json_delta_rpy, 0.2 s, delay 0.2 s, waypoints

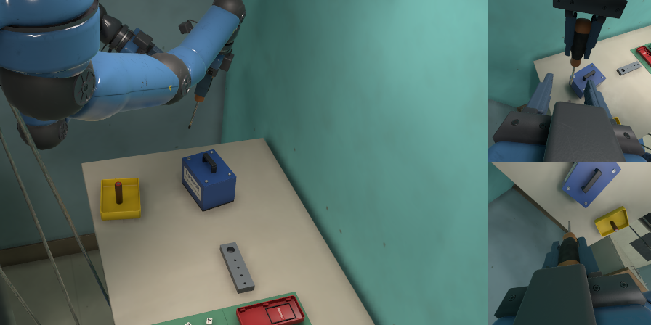R 456 303 289, -18 15 -97, -53 -85 -3, 30. L 377 360 306, 74 -37 -56, -51 -86 -10, 55. Base. Camera 65 -897 1076, 31 71 -63, 94 -34 9

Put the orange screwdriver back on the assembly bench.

{"right": {"position": {"x": -12.0, "y": 10.4, "z": 6.0}, "rotation": {"roll": 10.8, "pitch": -4.9, "yaw": 33.1}, "grip": 0.00}, "left": {"position": {"x": 0.1, "y": 0.0, "z": -0.4}, "rotation": {"roll": 0.0, "pitch": 0.0, "yaw": 0.3}, "grip": 0.57}, "base": {"forward": -0.1, "left": 0.0, "turn_left": 0.0}}
